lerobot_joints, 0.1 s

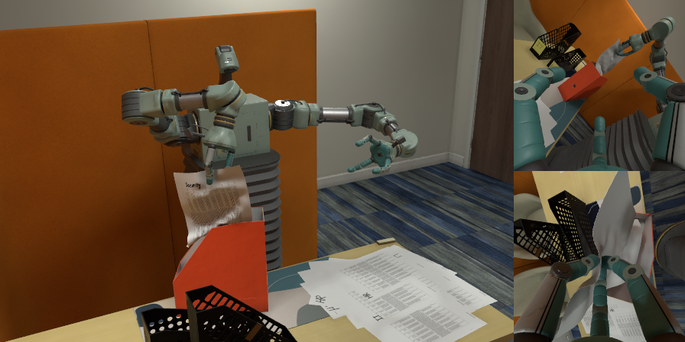R joints 121 31 -101 95 -135 135 54, 533 -234 430, 21 -36 -91, -65 64 -41, 0, tips 0 -9 148, 5 5 148, -4 4 147. L joints 77 76 -85 92 -18 67 -129, 499 289 381, 28 -96 -2, -19 -7 98, 100, tips 0 58 146, 50 -29 147, -51 -29 147. Torso joints 368. Camera 1795 -608 928, -87 35 -34, 39 92 -4
{"right_j1.pos": 121.0, "right_j2.pos": 31.3, "right_j3.pos": -101.0, "right_j4.pos": 94.9, "right_j5.pos": -135.4, "right_j6.pos": 134.5, "right_j7.pos": 54.3, "right_grip.pos": 0, "right_thumb_x.pos": 0.0, "right_thumb_y.pos": -9.0, "right_thumb_z.pos": 148.0, "right_index_x.pos": 5.4, "right_index_y.pos": 5.3, "right_index_z.pos": 148.5, "right_middle_x.pos": -3.9, "right_middle_y.pos": 4.2, "right_middle_z.pos": 147.4, "left_j1.pos": 76.7, "left_j2.pos": 75.9, "left_j3.pos": -85.0, "left_j4.pos": 92.4, "left_j5.pos": -18.1, "left_j6.pos": 67.1, "left_j7.pos": -129.1, "left_grip.pos": 71, "left_thumb_x.pos": 0.0, "left_thumb_y.pos": 58.3, "left_thumb_z.pos": 146.5, "left_index_x.pos": 50.3, "left_index_y.pos": -29.0, "left_index_z.pos": 146.7, "left_middle_x.pos": -50.7, "left_middle_y.pos": -28.7, "left_middle_z.pos": 146.8, "t1.pos": 368.0}

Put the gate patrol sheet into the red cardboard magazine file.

{"right_j1.pos": 114.8, "right_j2.pos": 33.3, "right_j3.pos": -99.3, "right_j4.pos": 100.8, "right_j5.pos": -136.3, "right_j6.pos": 132.0, "right_j7.pos": 60.1, "right_grip.pos": 39, "right_thumb_x.pos": 0.0, "right_thumb_y.pos": 28.2, "right_thumb_z.pos": 119.3, "right_index_x.pos": -35.5, "right_index_y.pos": -20.5, "right_index_z.pos": 102.0, "right_middle_x.pos": 33.6, "right_middle_y.pos": -19.4, "right_middle_z.pos": 104.6, "left_j1.pos": 76.7, "left_j2.pos": 75.9, "left_j3.pos": -85.0, "left_j4.pos": 92.4, "left_j5.pos": -18.1, "left_j6.pos": 67.1, "left_j7.pos": -129.1, "left_grip.pos": 71, "left_thumb_x.pos": 0.0, "left_thumb_y.pos": 58.1, "left_thumb_z.pos": 146.5, "left_index_x.pos": 50.6, "left_index_y.pos": -29.1, "left_index_z.pos": 146.7, "left_middle_x.pos": -51.3, "left_middle_y.pos": -29.0, "left_middle_z.pos": 146.5, "t1.pos": 368.0}
